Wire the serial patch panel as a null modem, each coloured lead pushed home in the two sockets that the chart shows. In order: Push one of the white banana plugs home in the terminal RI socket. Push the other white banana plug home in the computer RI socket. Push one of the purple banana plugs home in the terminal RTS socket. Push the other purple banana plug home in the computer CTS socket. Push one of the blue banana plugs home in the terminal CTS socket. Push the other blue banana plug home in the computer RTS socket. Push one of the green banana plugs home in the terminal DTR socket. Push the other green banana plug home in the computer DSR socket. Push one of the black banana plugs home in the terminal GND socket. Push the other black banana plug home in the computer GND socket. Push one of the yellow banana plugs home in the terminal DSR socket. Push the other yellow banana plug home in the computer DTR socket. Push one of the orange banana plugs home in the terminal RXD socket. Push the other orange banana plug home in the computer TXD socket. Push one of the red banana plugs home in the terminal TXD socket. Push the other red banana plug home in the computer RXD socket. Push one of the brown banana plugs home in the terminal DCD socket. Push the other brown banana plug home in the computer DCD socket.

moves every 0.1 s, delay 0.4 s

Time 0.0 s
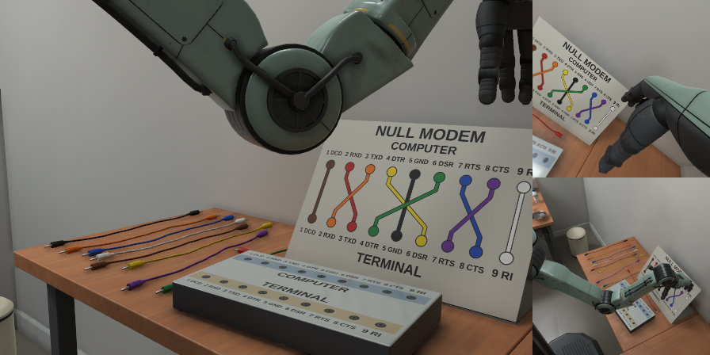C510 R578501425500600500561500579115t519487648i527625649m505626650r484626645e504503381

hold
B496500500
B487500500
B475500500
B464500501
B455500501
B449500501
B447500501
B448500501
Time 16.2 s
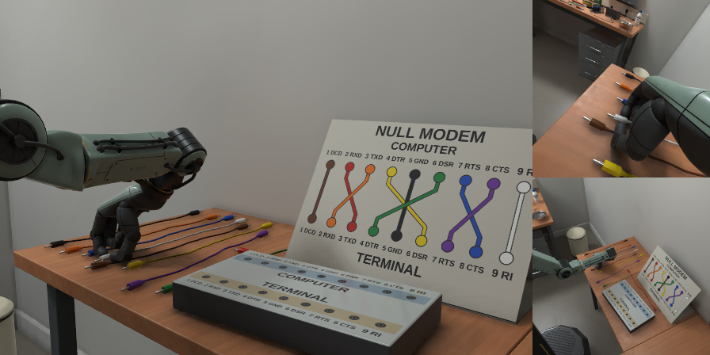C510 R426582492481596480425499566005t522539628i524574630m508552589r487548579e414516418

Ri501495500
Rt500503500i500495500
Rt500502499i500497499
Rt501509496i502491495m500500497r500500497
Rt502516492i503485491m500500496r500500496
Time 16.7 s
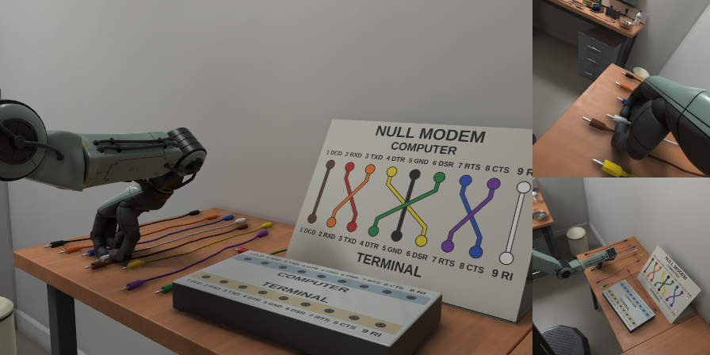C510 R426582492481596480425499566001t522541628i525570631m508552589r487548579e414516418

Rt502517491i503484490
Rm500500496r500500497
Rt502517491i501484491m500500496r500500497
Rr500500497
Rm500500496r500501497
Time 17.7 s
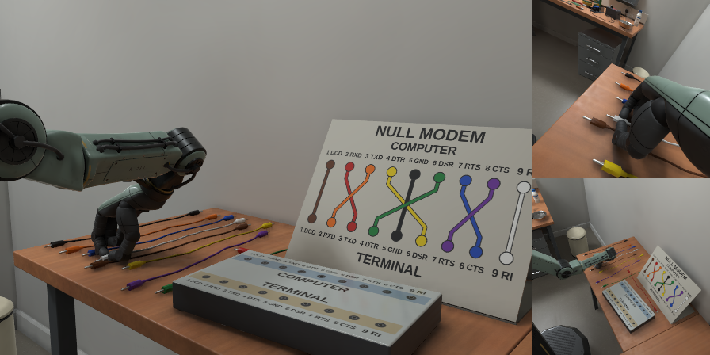C510 R426582492481596480425499566000t522544628i525567631m508553582r487549572e414516418

R499476486504503492500
R499477483503504492500m500501499r499501499
R500478482503504492500
R499477480504504491500
R499475477504505490500
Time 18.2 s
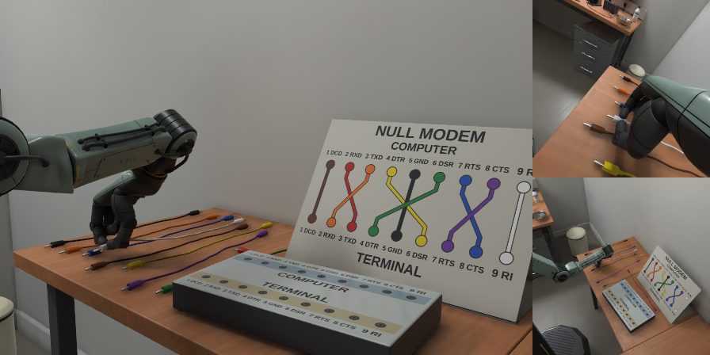C510 R426575491489598484428503569000t522544628i525567631m508553577r487550569e409522411

R499474475504505490500
R500474475505505489500
R500472473505506488500
R499470471505506487500
R499469469506506486500
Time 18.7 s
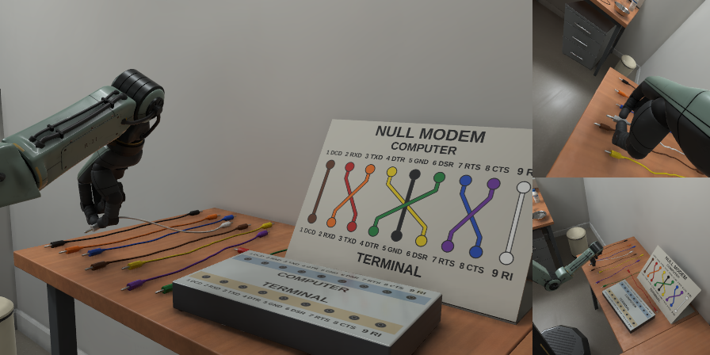C510 R426561480505600493435509575000t522544628i525567631m508554576r486551568e400529398

R499467467506507485500
R502464467506508484500
R509462471503508485500
R519463478500508485500
R531466489499511483500
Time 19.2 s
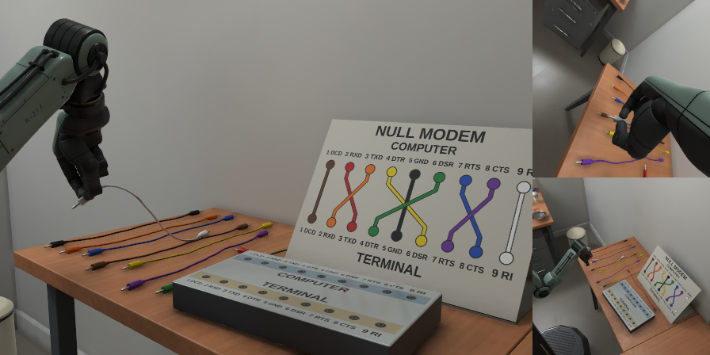C510 R427545465529596503447514584000t522544628i525567631m508554576r486551568e390534384

R538472498499512482500
R534481502502510482500
R528488503506508482500
R525491502508507482500
R525491501508505483500i504483489
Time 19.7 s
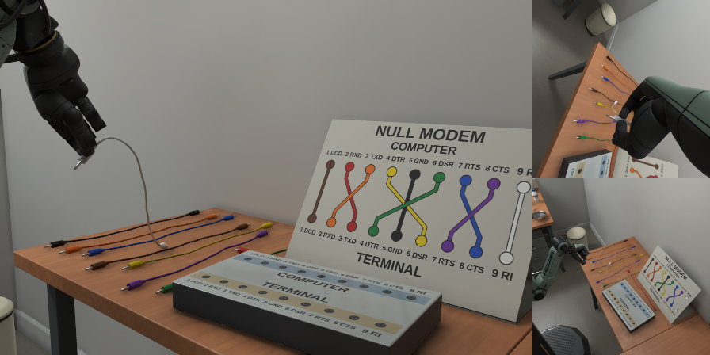C510 R436524451556583501467521592000t522544628i524567631m508554576r486551568e388535381

R529491499511503483500
R533490496513501483500
R538487495513501483500
R546485499511504481500
R553486498508506482500
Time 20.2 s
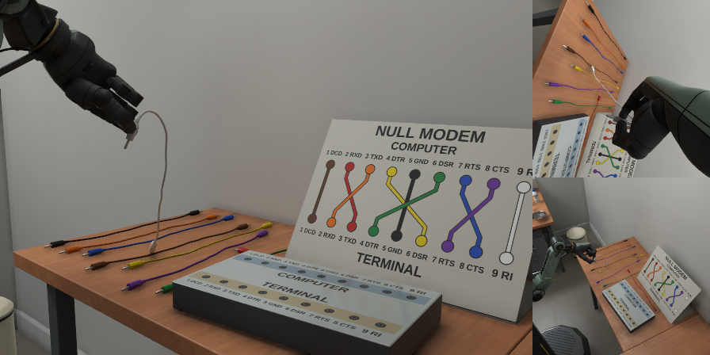C510 R453516452579561498488518598000t522544628i524567631m508554576r486551568e384536376

R555489490506505487500
R554491480503503492500
R550492472501502496500
R546494468
R546498466500500499500
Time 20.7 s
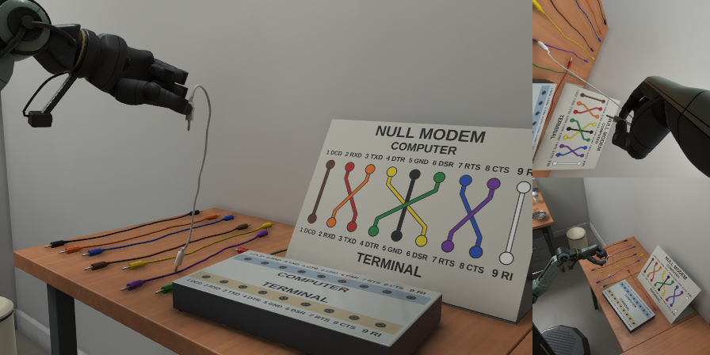C510 R477507450594534502498499600000t522544628i525567631m508554576r486551568e380536369

R546505466
R541520467
R534534468
R527543470
R523546472
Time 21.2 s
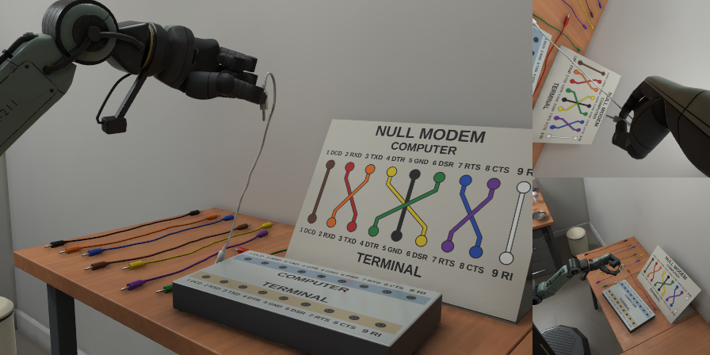C510 R504503435596527501500496600000t522544628i525567631m508554576r486551568e389536373

R523548473
R523548473
R523548473
R522548474
R519547478
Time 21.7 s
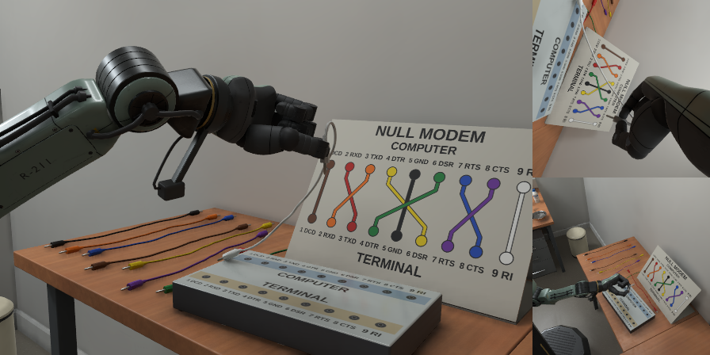C510 R523522417596526501500496600000t522544628i525567631m508554576r486551568e391536370

R515544484
R509535491
R505522496
R501510499
hold
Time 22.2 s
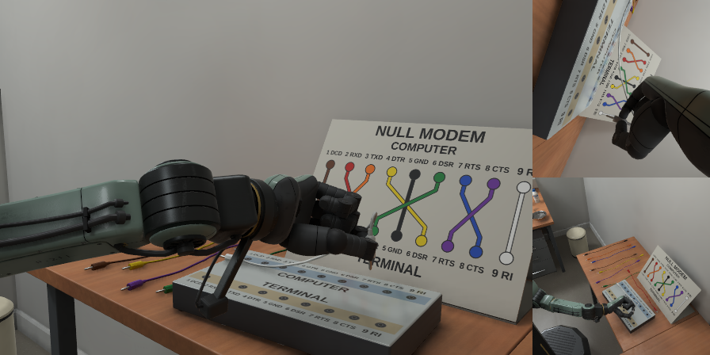C510 R535549403597526501500496600000t522544628i525567631m508554576r486551568e396535369

hold
hold
R499503499501500501500
R497507498
R498508498500500501500
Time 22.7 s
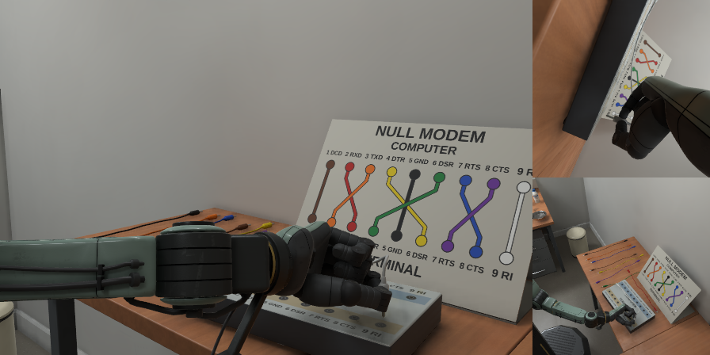C510 R538560400597526500501497600000t522544628i525567631m508554576r486551568e398534368

R499506499
R500503500
R500502500
hold
hold
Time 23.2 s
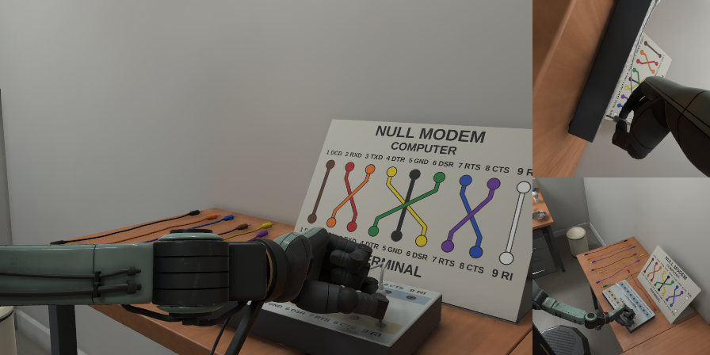C510 R537562400596527501501496600000t522544628i525567631m508554576r486551568e398535368

R500505500
R500509500
hold
Rt503513494i503487492
R500502500t501504498i501495498
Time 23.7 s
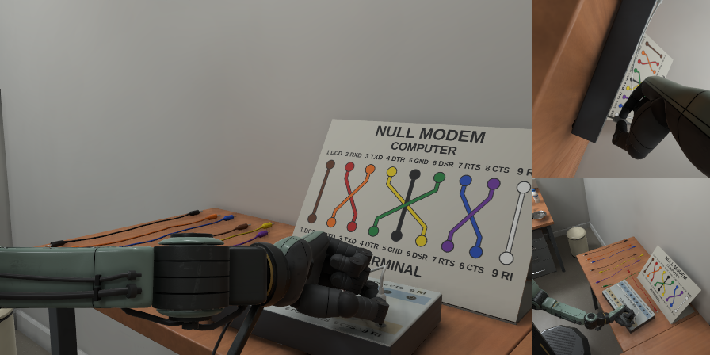C510 R537563399596528501501496600000t522544628i524567631m508554576r486551568e398535368

R500501500t500499500i499500500
Ri498501500
Rt500499500
R500500500t500499500i500501500
Rt500497500i499503500
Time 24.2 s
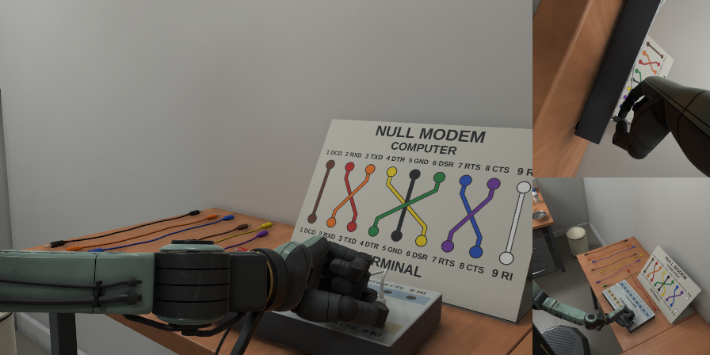C510 R537564399596527501501496600000t522544629i527567631m508554576r486551568e398534368

Rt501494500i499507499m500499504r500499503
Rt501495500i499506499m500498508r501498507
Rt501498500i500503499m500498509r501497508
R500499500t500501500m500500507r501498508
R500493500t500502500i500499500m500501506r500499505
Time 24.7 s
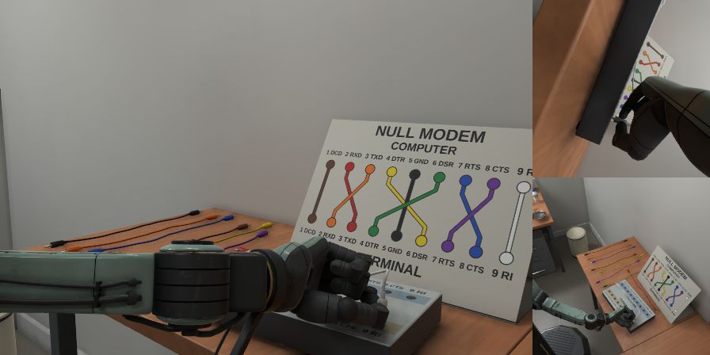C510 R537565399596528500501496600001t521542629i524569631m508554576r486551568e398535368

R500487500t500502500m500501505r500500504
R500486499m500500503
R500488499t501505498i501496498m500500498r500501499
R500493500t500499500i500499500m500500501r500500501
R500498500t500502499i500497499m500500499r500500499
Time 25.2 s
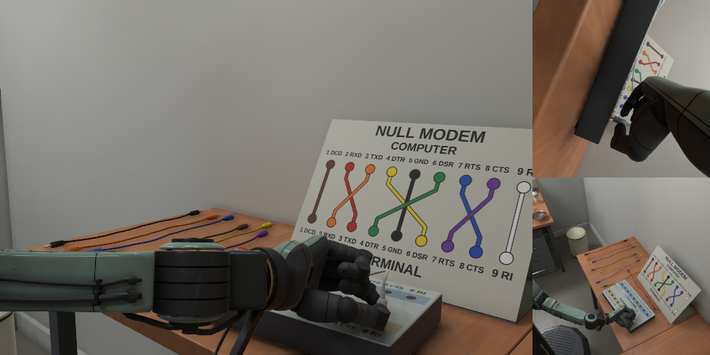C510 R537563399596528501501496600006t522538628i524574630m508552586r487548578e398535368

Rt499499501i499501501m500500502r500500501
Rt500501500i500498500m500501500
Rt500500501i500500501m500500501
Rt500503501i500496501
Rt500504501i501496501
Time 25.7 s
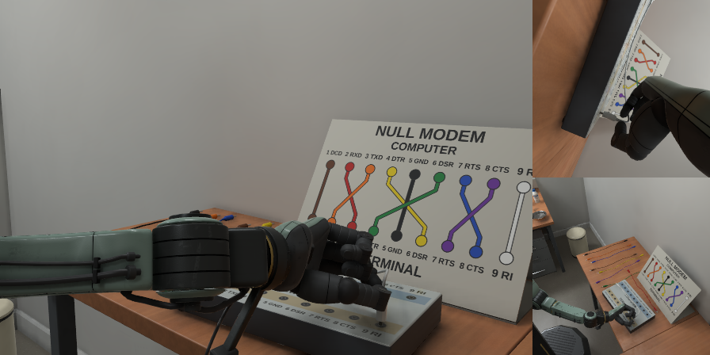C510 R537559399596528500501496600002t523541628i524572630m508552589r487548579e398535368

Rt500505500i501495500
Rt500504500i501494500
Rt500504500i500495500
Rt500504500i500495500
Rt500504500i501495499
Rt500505499i501495498
R500501500t500501498i500498498
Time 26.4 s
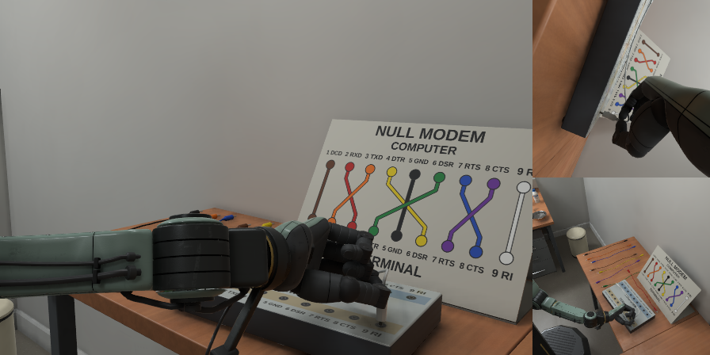C510 R537558399596528501501496600000t522546629i525566631m508552590r487549580e398535368

R500505500t501508495i502491494m500500498r500500498
R500509500t502515491i503486490m500499496r500500496
R500513500t503519489i504482488
R500516500m500500496r500500496
R499514500m500500496r500500497
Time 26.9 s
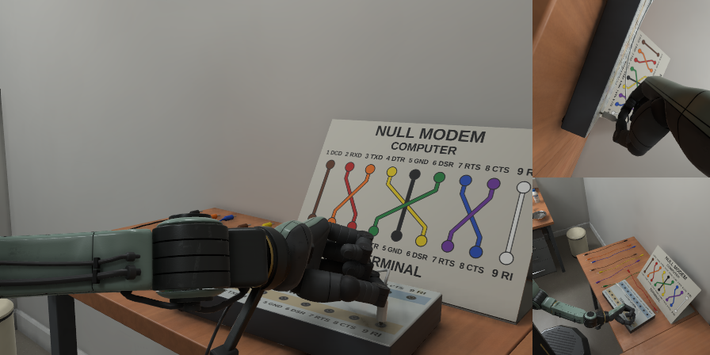C510 R537558399596528501501496600000t522548630i525564632m508552589r487549580e398535368

R500510500m500500496r500500497
Rm500500496r500501497
Rm500500496r500501497
R500509500
R500504500t502511492i503489492m500500501r500499501
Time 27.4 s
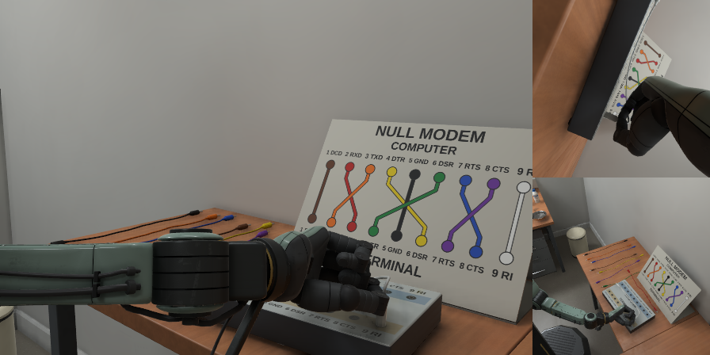C510 R537561399596527501501496600000t522549629i525563631m508552584r487549574e398534368

R500500500t500500497i500501497m500500503r500499506
R500499500t500492499i499509499m500500508r500499507
R499499500t500499500i500502500r500500507
R496497500t500496501i499504501m500501505r500500504
R492494500t500496501i499504501m500500503
